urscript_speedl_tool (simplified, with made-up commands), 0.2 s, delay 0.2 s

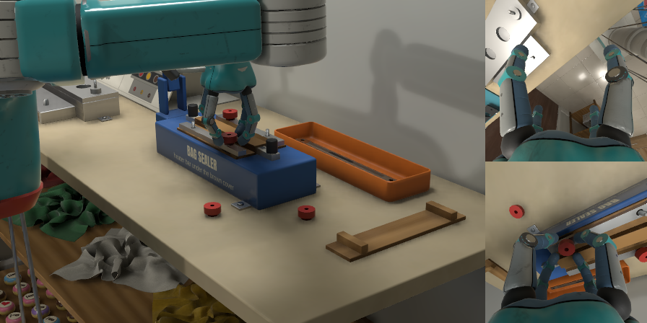R -30 405 1194, -1 100 0, 61 1 79, 36, tips 0 -25 123, 25 0 123, 0 25 123, -25 0 123. L -423 305 1494, 0 100 0, 63 0 -78, 126, tips 0 73 123, 73 0 123, 0 -73 123, -73 0 123. Camera 495, -1 35 94, 100 2 0

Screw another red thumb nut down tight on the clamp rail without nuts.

right: speedl(in_tool([0.000, -0.004, -0.004, 0.01, -0.01, -1.13]), a=5)
right: rq_move(203)
right: set_thumb([0.000, 0.010, 0.000])
right: set_index([-0.011, 0.000, 0.000])
right: set_middle([0.000, -0.008, 0.000])
right: set_ring([0.011, 0.000, 0.000])
left: speedl(in_tool([0.000, 0.000, 0.000, 0.00, 0.00, 0.00]), a=5)
left: rq_move(0)
left: set_thumb([0.000, 0.000, 0.000])
left: set_index([0.000, 0.000, 0.000])
left: set_middle([0.000, 0.000, 0.000])
left: set_ring([0.000, 0.000, 0.000])
